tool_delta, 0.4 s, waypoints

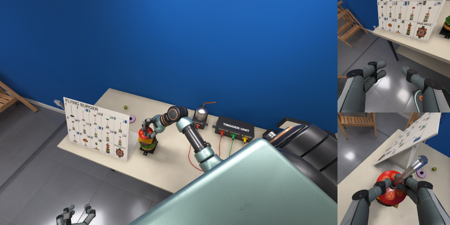R -124 651 384, -70 72 5, -19 -26 95, 9, tips 0 -14 146, 12 10 146, -12 14 147. L -342 653 39, -36 69 63, 93 27 24, 32, tips 0 25 146, 12 -24 147, -12 -24 147. Base. Head -30 52. Camera 1700, 0 79 62, 100 0 0

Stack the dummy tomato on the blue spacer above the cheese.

R500500500500500500505t500497500i500504500m500503500 L500500500500500500501t500500500i500500500m500500500 B500500500
